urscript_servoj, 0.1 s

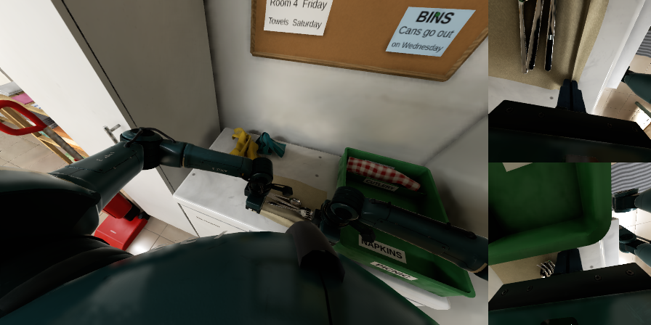R joints 54 41 -88 110 56 -80 -12, 358 -149 13, 1 -1 -100, -99 10 -1, 2. L joints 62 26 -95 99 -117 77 -19, 383 64 13, -1 -1 -100, -100 10 1, 2. Torso joints 506. Base. Camera 102 24 581, 62 20 -75, 31 -95 0
servoj([0.9409, 0.7238, -1.5361, 1.9274, 0.9757, -1.3953, -0.2129]) # right
rq_move(250) # right
servoj([1.0873, 0.4513, -1.6661, 1.7228, -2.0457, 1.3407, -0.3236]) # left
rq_move(250) # left
set_torso([0.506])
set_base([0.000, 0.000, 0.0000])

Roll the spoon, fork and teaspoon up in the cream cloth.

servoj([0.9374, 0.7236, -1.5382, 1.9213, 0.9728, -1.3904, -0.2159]) # right
rq_move(255) # right
servoj([1.0841, 0.4504, -1.6679, 1.7146, -2.0470, 1.3359, -0.3278]) # left
rq_move(243) # left
